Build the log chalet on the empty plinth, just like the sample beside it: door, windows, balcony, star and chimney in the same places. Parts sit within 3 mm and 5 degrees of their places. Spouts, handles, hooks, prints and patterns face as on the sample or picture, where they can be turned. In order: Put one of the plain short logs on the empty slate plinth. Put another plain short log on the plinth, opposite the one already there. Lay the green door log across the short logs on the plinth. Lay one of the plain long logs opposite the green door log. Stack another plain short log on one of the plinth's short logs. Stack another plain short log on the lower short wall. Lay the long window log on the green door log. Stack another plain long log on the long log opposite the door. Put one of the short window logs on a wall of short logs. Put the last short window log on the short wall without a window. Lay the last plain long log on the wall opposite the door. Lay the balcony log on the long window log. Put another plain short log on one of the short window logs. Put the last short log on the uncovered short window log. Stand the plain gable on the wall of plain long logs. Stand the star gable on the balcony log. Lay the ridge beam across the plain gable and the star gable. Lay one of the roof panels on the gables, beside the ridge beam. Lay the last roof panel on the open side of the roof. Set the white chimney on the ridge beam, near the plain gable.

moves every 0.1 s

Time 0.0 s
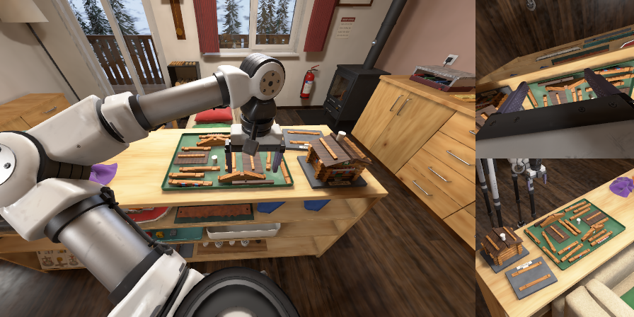C541 R512572326501600501400501499110e431534289

hold
B501498500
B505493500
B511486500
B517479500
B521473500
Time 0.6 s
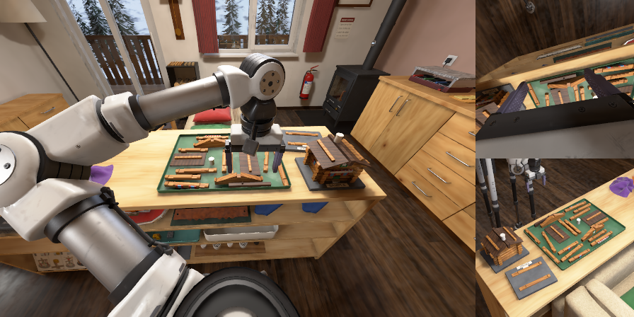C541 R512572326501600501400501499110e431534289

B525467500
B529462500
B532459500
B533457499
B534456499
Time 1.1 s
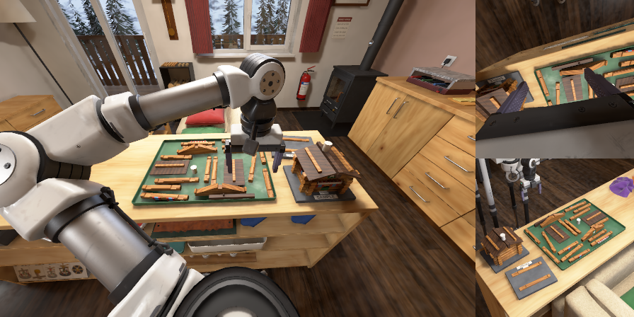C541 R512572326501600501400501499110e433534291

B534456500
B533458500
B530460500
B527464500
B523469500
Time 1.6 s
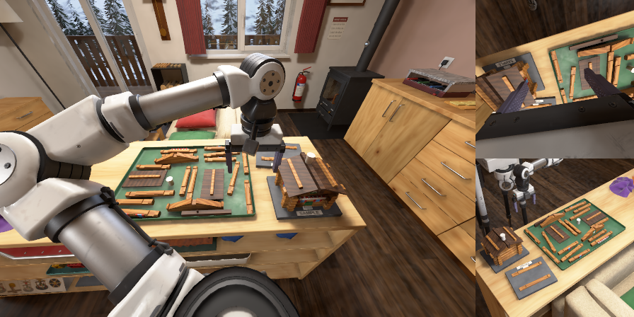C541 R512572326500600500400500499110e431534289

B519476500
B514482500
B509489500
hold
hold
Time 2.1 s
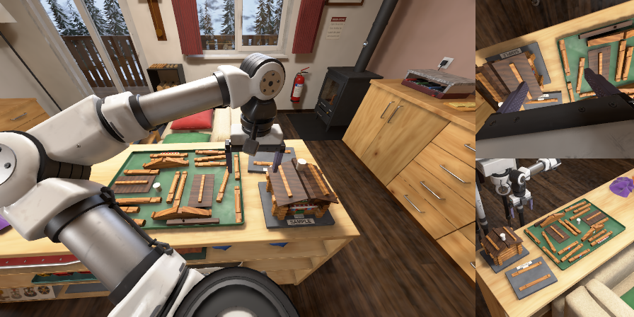C541 R512572326500600500400500499110e431534289

hold
hold
hold
R512502500500500500460
R527504500500500500460e516500524
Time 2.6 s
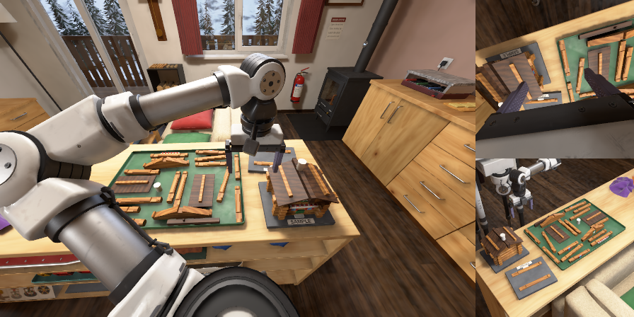C541 R512572326501600501400501499110e432534290

R545506500500500500460e528500539
R555508501e539503549
R562509502e548502551
R564509503500500500460e553507551
R564509506500500500460e557508546
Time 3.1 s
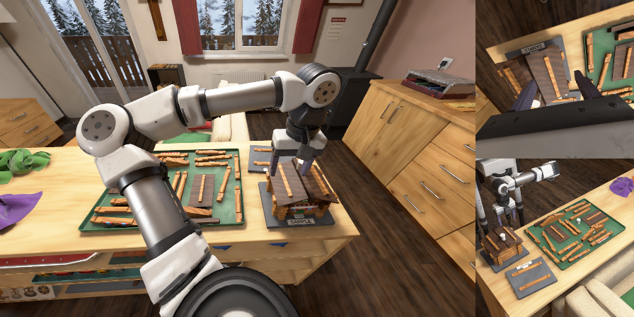C541 R537576326500600500400500499075e452535313

R563509508500500500463e558504537
R563510511e558498527
R562509515e560506526
R561509520e560516525
R559511525e559516520
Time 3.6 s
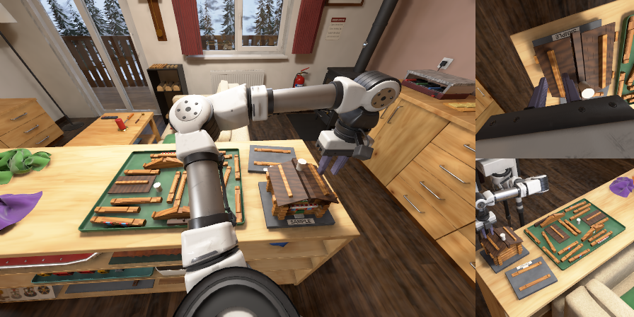C541 R568580331499600499400499499030e482538328

R557513528e557512513
R553517529
R547527528
R539537524
R525538516
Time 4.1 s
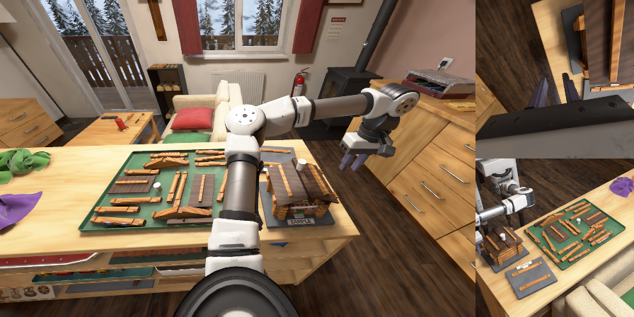C541 R597592344500600499400500499030e508546333

R511532508
R502518504
R500507502501500500500
R500500501
hold
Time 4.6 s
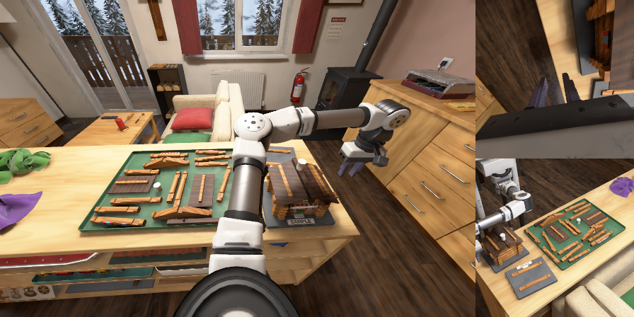C541 R600600346500600500400500499030e511550334

hold
hold
R500488500500500500470
R498475500
R491461496
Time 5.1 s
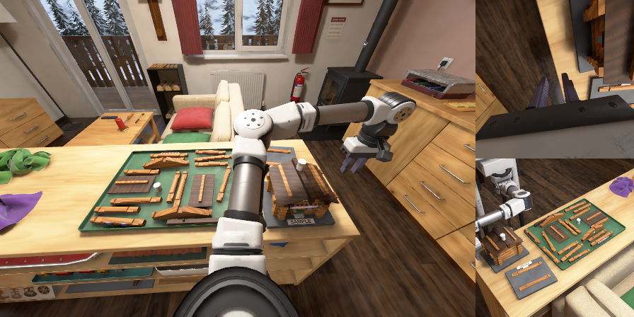C541 R599594346500600500400500499021e510548333

R479457491
R464465484
R451479480500499500500
R443492477
R441498476499499500500
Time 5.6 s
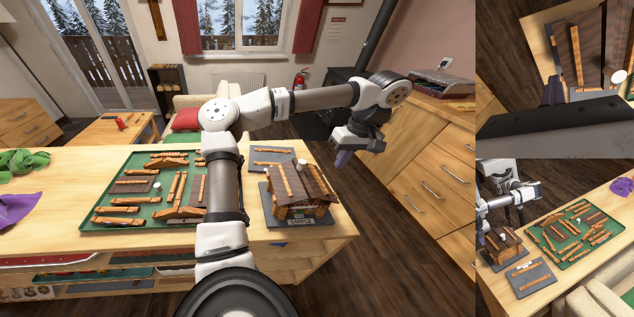C541 R578582337500600501400500498000e492540331

R441501478
R440501481
R439501484
R438501487499499500500
R437501491
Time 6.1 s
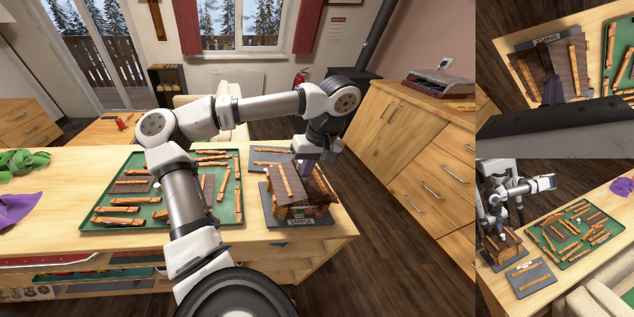C541 R548582329501600501400501497000e462542323

R437501495
R437502499499499501500e446509464
R437502502e448501455
R438506504e451503452
R441513504e457503450
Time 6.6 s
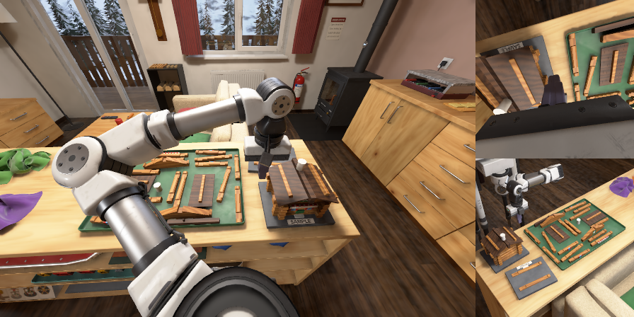C541 R517584330500600500400500496000e435546304

R449527505e465511458
R460540503e472520468
R477552502500499500500
R491555500
R499547499500500500500
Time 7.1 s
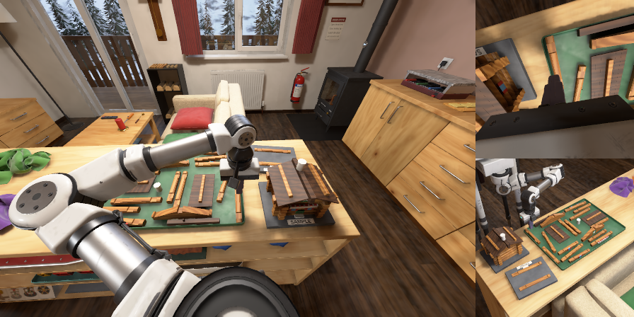C541 R503606331500600500400500495000e423557291

R501534499
R500518500
hold
hold
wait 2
R500505493
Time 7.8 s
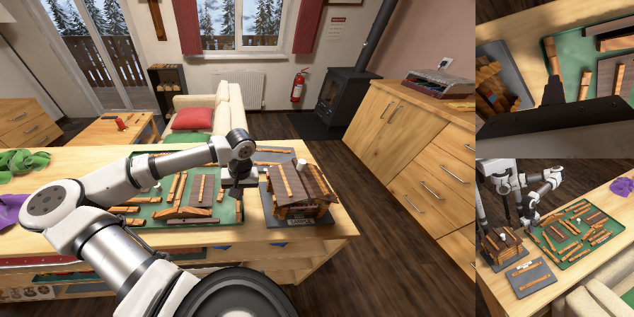C541 R503613331500600500400500496000e422562291

R500509486
R499512484
R499512487
R500512492
R500511496
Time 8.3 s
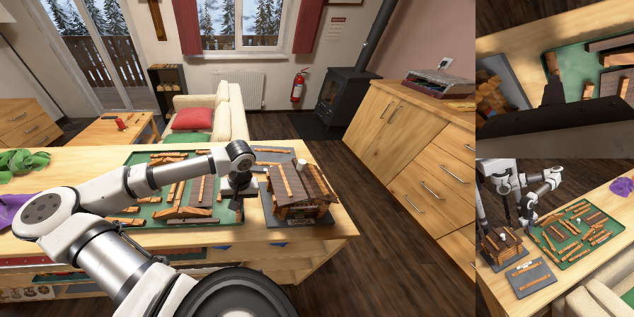C541 R503618326500600500400500496000e420564288

R500508499
R499505500500501500500
R496502500500505500500
R491502500500510500500
R489502500500514500500
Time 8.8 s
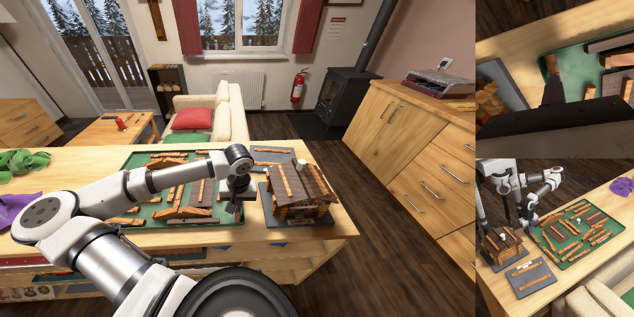C541 R501620325500600500400500502000e419566286

R489502500500514500500
R493502499499509500500
R496501500
R499497500
R500493501500500500526
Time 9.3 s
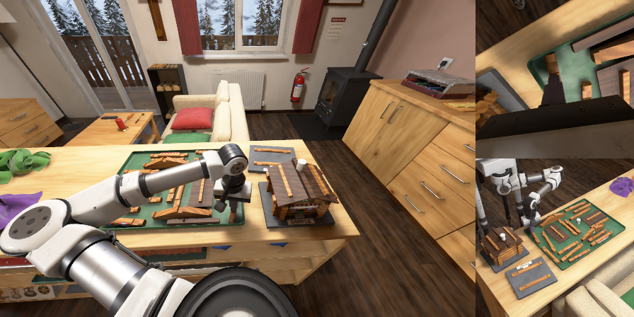C541 R498620325500600500401500515000e418567283

R501489508
R502489515
R503489517500499501500
R502489515
R501492509
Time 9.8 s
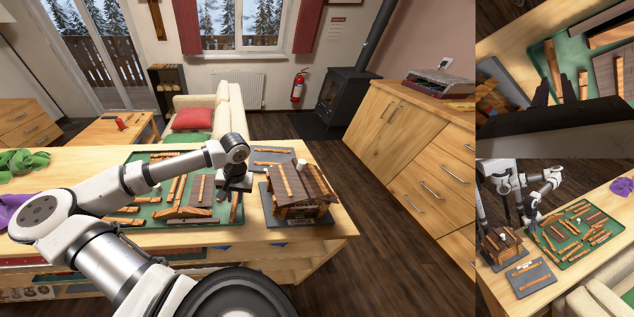C541 R499614331500600500401500514026e420563288

hold
hold
hold
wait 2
R500508500500500499500
R500515500
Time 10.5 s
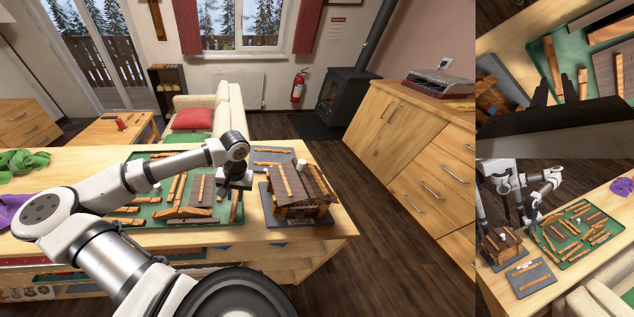C541 R499614332500600500401500514026e420564288

R499519500
R499518500
R500516500
R501513500500500500485
R501509500
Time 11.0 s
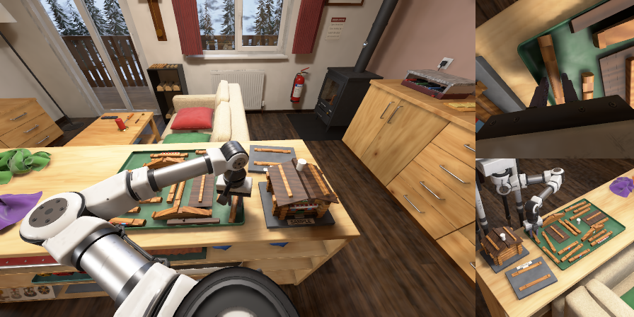C541 R499623332500600500401500514026e420568288

R500505499
hold
hold
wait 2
R500488500
R500474503
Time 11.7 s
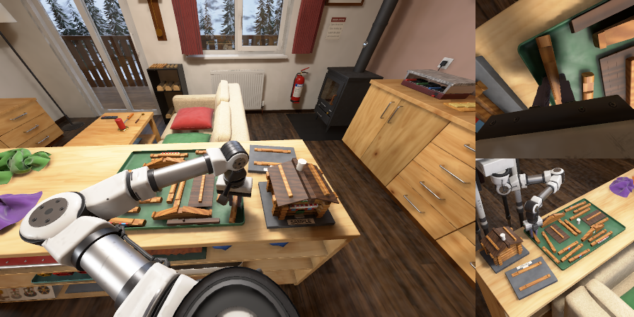C541 R499621332500600500401500514019e420568288

R504465519
R509467538
R514478554
R517490561500499500500
R520499563
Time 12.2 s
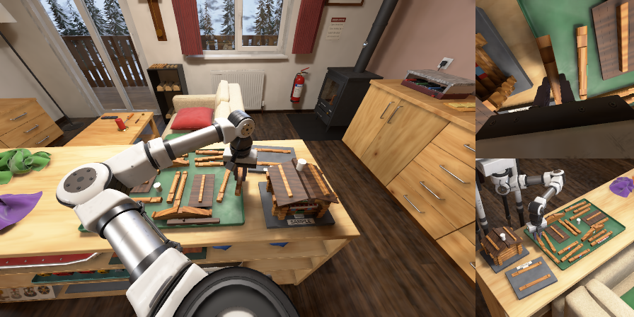C541 R505609354501600499401501514019e429561301

R524503562
R531504559501499501500
R538503555
R546503548
R552503541502499500500
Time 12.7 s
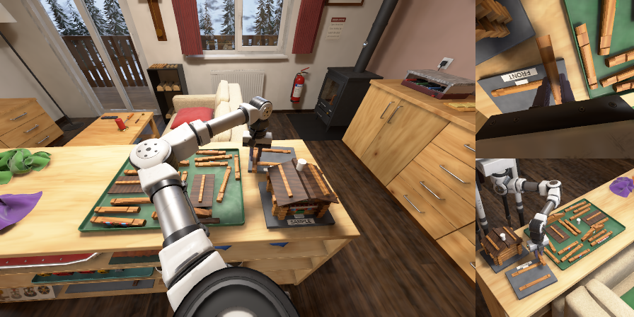C541 R524611380500600498401501512019e451561322

R558503532
R562503525
R564504520501499500500
R561506517
R549510513
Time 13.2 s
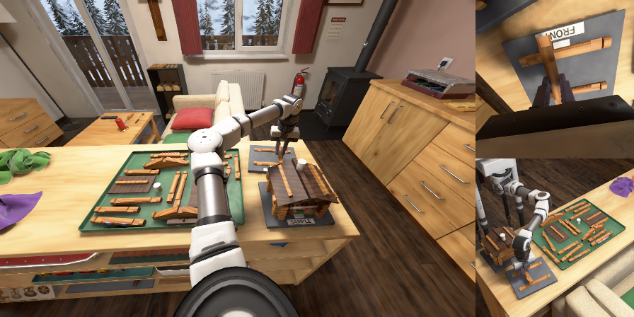C541 R551612391500600499401500511019e480562335

R534513509
R517510505
hold
hold
R500500500
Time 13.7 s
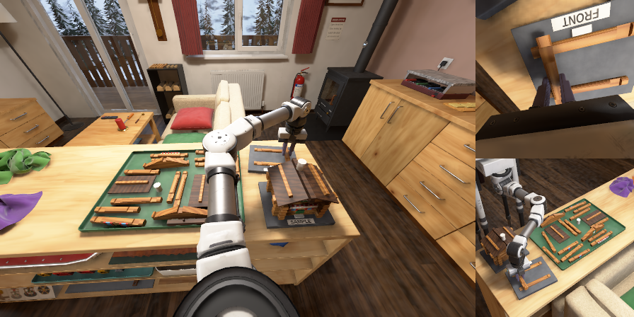C541 R560615393501600500401501511019e489563336

hold
R501502499
R502505498
R503508497
R502510499
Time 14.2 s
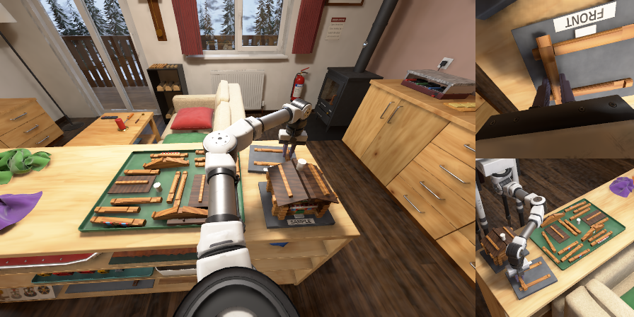C541 R561618392501600500401501511019e490564336

R501509500
R500507500
R500505500
hold
hold
R500500500
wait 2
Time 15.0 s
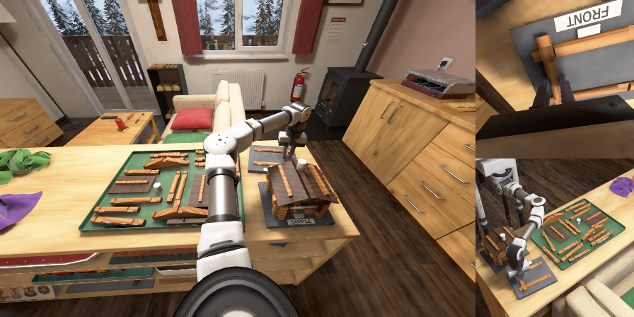C541 R561620392501600500401501511019e490565337

hold
R500500500500500500514
hold
hold
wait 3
R499496500
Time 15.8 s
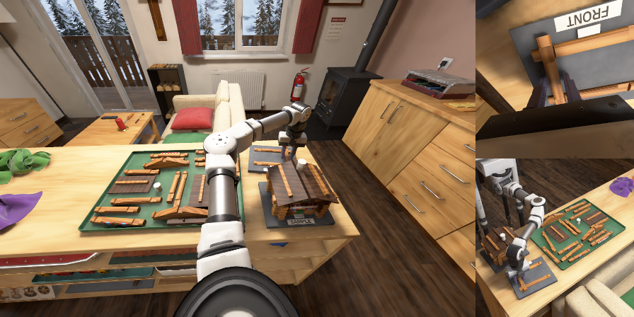C541 R561620392501600500401501511033e490565337

R498485500
R490475499
R471471497500498500500
R452474494499494500490
R440482492499489500500
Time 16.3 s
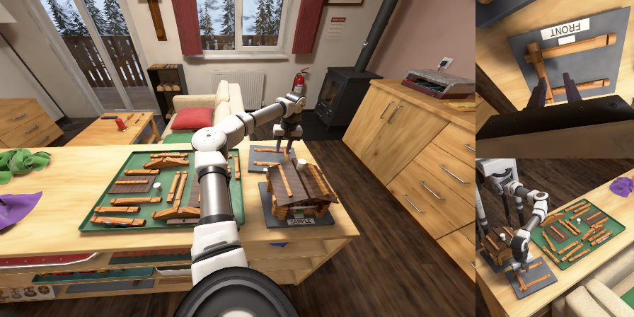C541 R551609391500600500400501508033e481560334

R437488491500484500500
R435492491500481501500
R435493492499480501500
R435493492499480500500
R436493491500480500500
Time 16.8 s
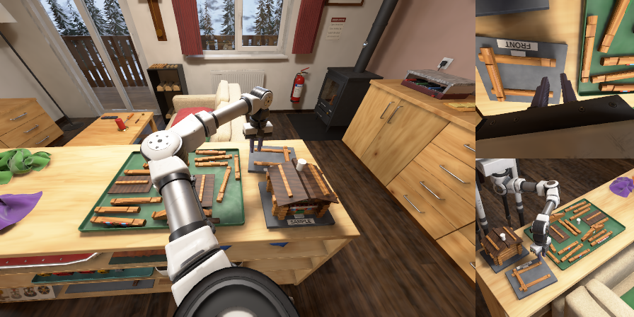C541 R519605387500600499403500477023e455557324

R436493491500480500500
R436494491500480500500
R435494492499480500500
R435493492499480501500
R436492492500480501500
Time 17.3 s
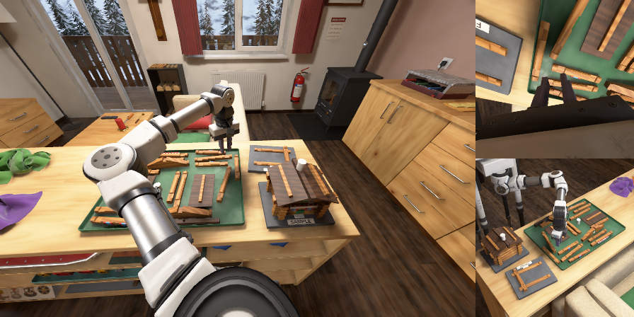C541 R490602384501600499415500448023e437555309

R436493491500480501500
R435493491500480500500
R435494492500480500500
R436493492500480500500
R436493492500480501500
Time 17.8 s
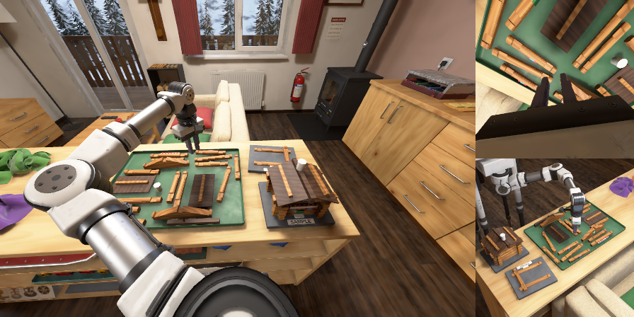C541 R457598380501600500438500422023e426553294

R435493492500480501500
R435494492500480501500
R436493491500480500500
R436493491500480500500
R435494492500480501500
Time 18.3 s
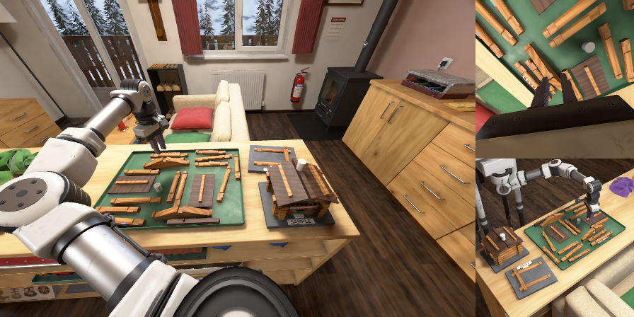C541 R425595376501600500468500405023e422552286

R435498492500480501500
R437505492500483501500
R444517493500487501500
R459536495500492501500
R475547497
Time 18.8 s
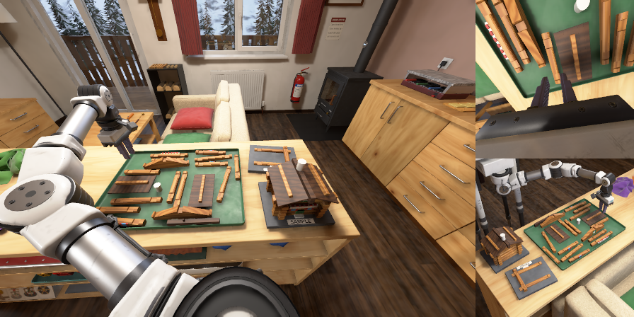C541 R393600372501600500498500400023e421556288

R489544498500499500500
R497531500
R501516501
hold
hold
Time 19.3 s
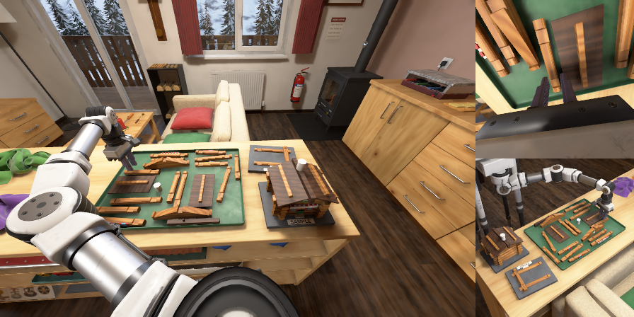C541 R390614372501600500499500400023e420563287

hold
R500506502
R500513505501500500500
R500519504
R500518502
R500516500
